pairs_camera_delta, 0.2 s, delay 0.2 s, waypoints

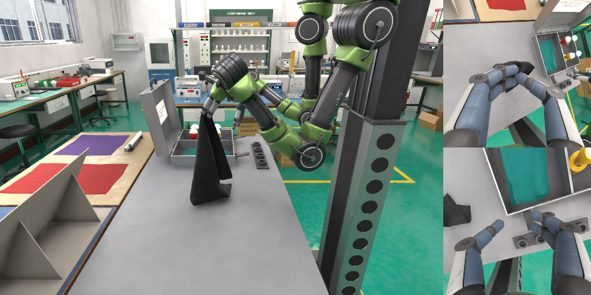R 71 -117 1354, -27 88 40, 23 -34 91, 43, tips 0 -31 146, 12 30 147, -12 30 147. L -44 -123 913, -41 55 73, 37 -62 69, 0, tips 0 5 141, 12 -7 144, -12 -7 144. Base. Camera 634, -1 -92 -39

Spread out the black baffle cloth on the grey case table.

R: position x=+0 y=+0 z=+1 grip=-1 thumb thumb_x=+0 thumb_y=+0 thumb_z=+0 index index_x=+0 index_y=+0 index_z=+0 middle middle_x=+0 middle_y=+0 middle_z=+0 | L: position x=-10 y=+190 z=-75 rotation rx=-33.6 ry=-7.9 rz=+11.3 thumb thumb_x=+0 thumb_y=-19 thumb_z=-11 index index_x=+0 index_y=+17 index_z=-8 middle middle_x=+0 middle_y=+15 middle_z=-8 | base forward=+0 left=+0 turn_left=+0.0
